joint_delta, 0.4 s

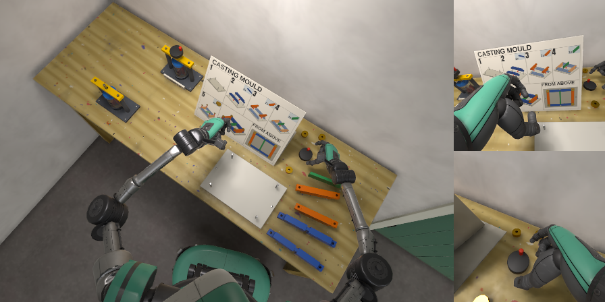R joints 67 44 -83 61 -98 25 -140, 663 -256 57, 12 48 -87, 97 -25 -1, 55, tips 15 -1 124, 15 94 126, 6 43 74, -10 41 66, -21 39 59. L joints 54 39 -45 98 -127 64 -131, 581 88 232, 2 -45 -89, -100 5 -5, 19, tips 17 -23 106, 17 -70 108, 6 -43 74, -10 -40 66, -21 -39 59. Torso joints 328. Base. Camera 180 -3 1282, 32 7 -95, 23 -97 0

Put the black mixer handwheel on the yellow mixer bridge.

R490476498476495487501495t500503500i500498500m500500500r500500500l501500500 L500500500500500500500501t500501500i500500500m500500500r500500499l500500500
